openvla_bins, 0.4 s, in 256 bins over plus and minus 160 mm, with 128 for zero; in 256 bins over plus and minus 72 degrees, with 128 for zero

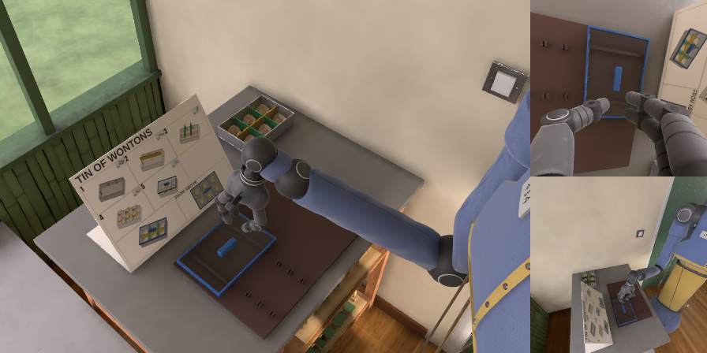R -67 110 1300, -21 60 77, -78 -58 24, 25, tips 0 -27 176, 15 21 177, -15 21 177. Base. Camera 1171, 0 -67 -74

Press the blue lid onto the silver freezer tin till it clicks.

118 141 116 126 131 132 43 128 128 129 128 131 129 128 131 129 128 128 128
